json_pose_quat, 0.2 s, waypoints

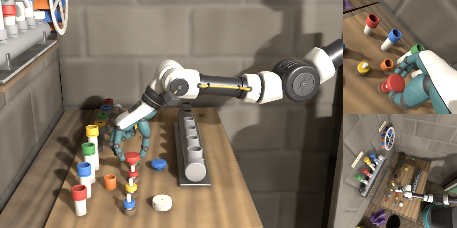R 714 -227 90, 0 0 -100, 100 -2 0, 35, tips 16 22 124, 24 72 125, 7 71 125, -11 42 56, -22 42 51. Base. Camera 829 784 552, -20 -92 -33, -98 21 0
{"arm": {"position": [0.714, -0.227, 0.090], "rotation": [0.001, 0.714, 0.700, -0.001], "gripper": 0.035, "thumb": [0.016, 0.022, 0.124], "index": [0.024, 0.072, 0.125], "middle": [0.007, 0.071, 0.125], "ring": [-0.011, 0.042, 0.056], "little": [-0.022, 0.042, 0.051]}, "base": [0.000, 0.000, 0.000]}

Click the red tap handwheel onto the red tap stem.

{"arm": {"position": [0.713, -0.227, 0.084], "rotation": [0.000, 0.716, 0.698, 0.004], "gripper": 0.021, "thumb": [0.016, 0.039, 0.121], "index": [0.023, 0.063, 0.124], "middle": [0.006, 0.063, 0.123], "ring": [-0.011, 0.043, 0.056], "little": [-0.021, 0.041, 0.052]}, "base": [0.000, 0.000, 0.001]}
